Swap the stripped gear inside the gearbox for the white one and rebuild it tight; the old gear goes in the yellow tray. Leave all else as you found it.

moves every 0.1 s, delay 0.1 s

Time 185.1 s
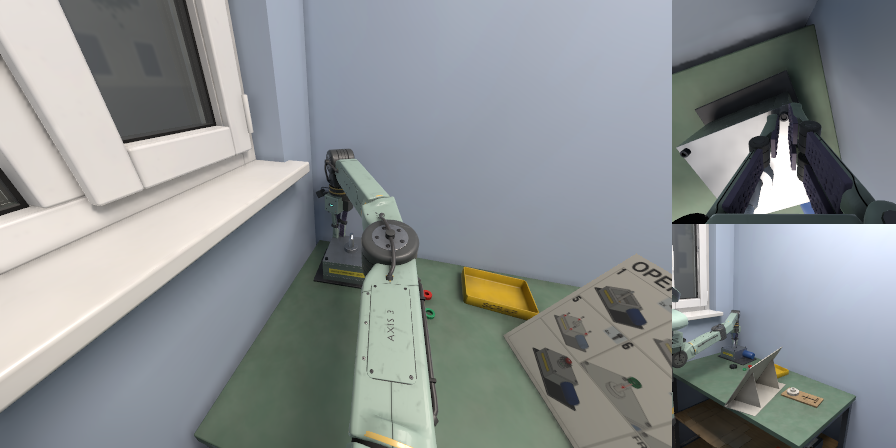C531 R504610418497600501557501582009e526565331

R501500503502445499500
R500500503501446499500
R499500502501445499500
R499500502501446499500
R498500501501446499500
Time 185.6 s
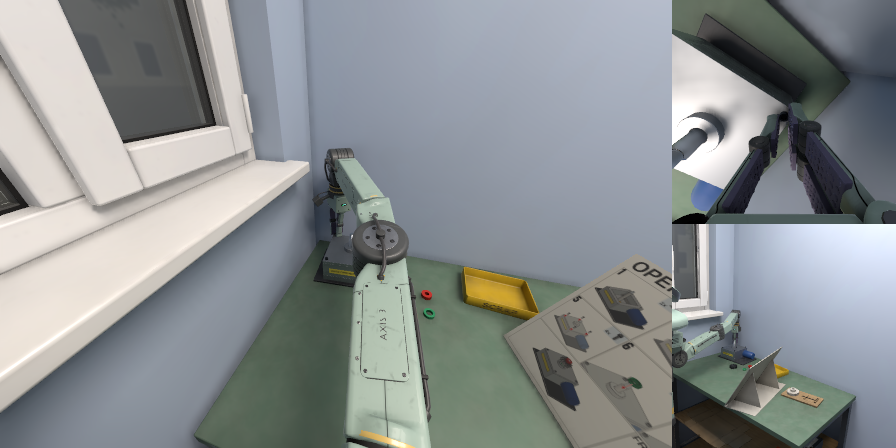C531 R504610420498600501464498593009e522566332

R498500501501445499500
R498500500501446499500
R498500500501445499500
R498500499501449499507
R499500499500466499500
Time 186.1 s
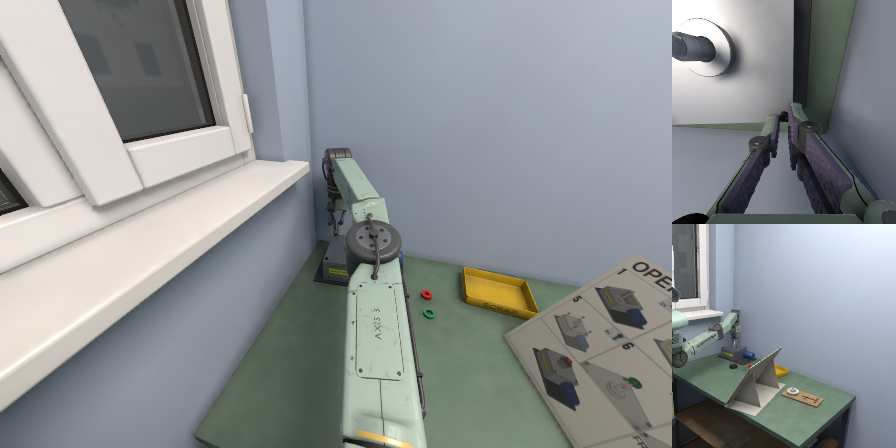C531 R503609421498600502401498513009e519566332

R500500499500486500500
R501500499500496500500
hold
R500500500
hold
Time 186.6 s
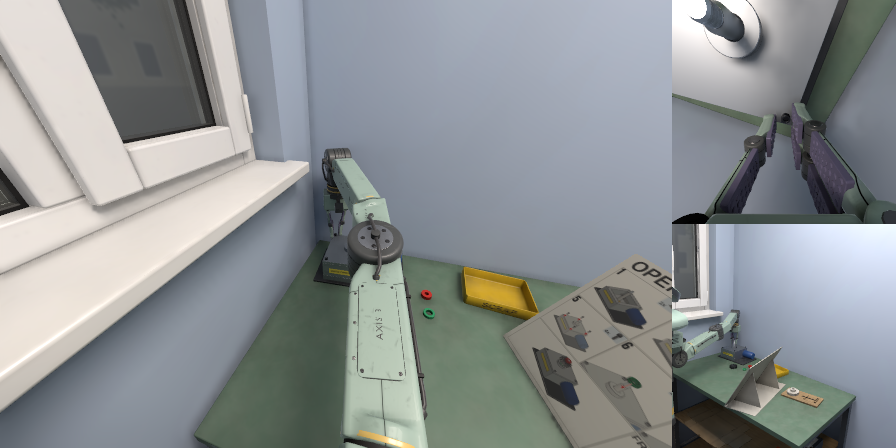C531 R503610421498600502400498492016e519566332

hold
hold
R501500500499522500500
R502500500499544501500
R503500499499554501500
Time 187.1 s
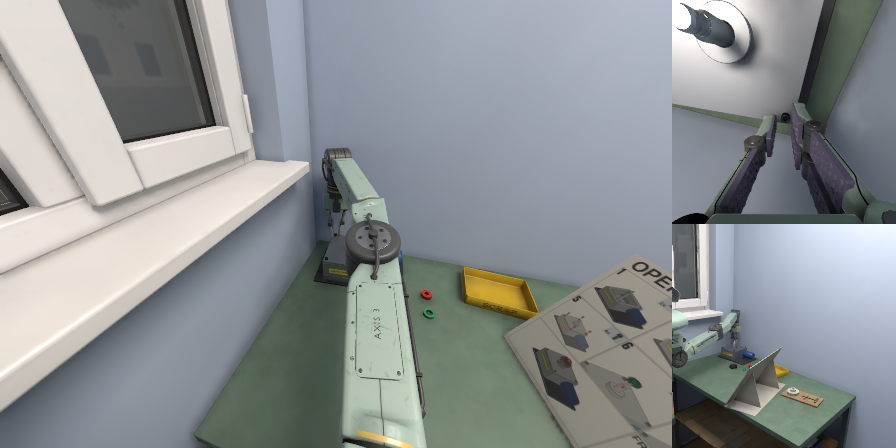C531 R503609421498600501401498512016e518566332

R503500498499554501500
R502500498499554501500
R502500498499554501500
R501500498499554501500
R501500497498553501500
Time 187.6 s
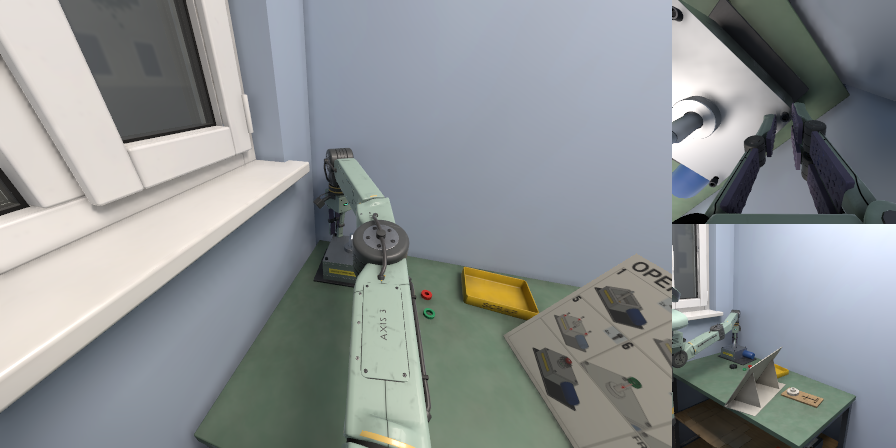C531 R504609420498600502455498589016e522566332

R501500497498553501500
R500500497499555501500
R499500497499554501500
R498500497499554501500
R498500498499554501500
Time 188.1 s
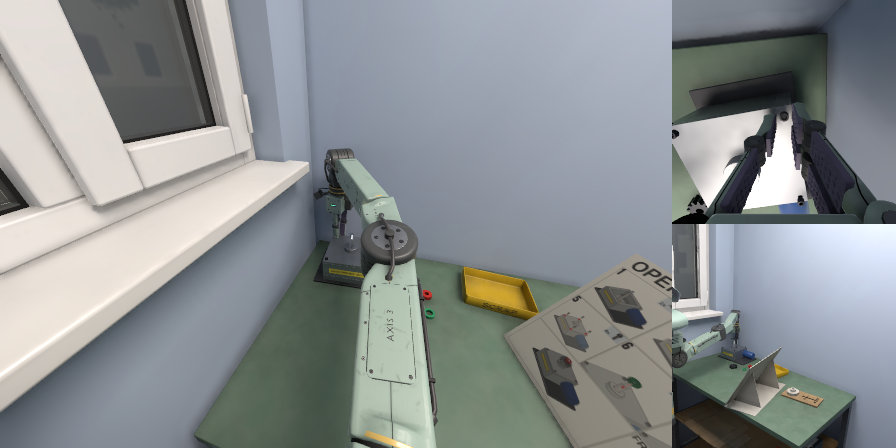C531 R504609418497600501548500588016e525565331

R498500498499551501491
R499500499499533501500
R500500499499514500500
R500500500500504500500
hold
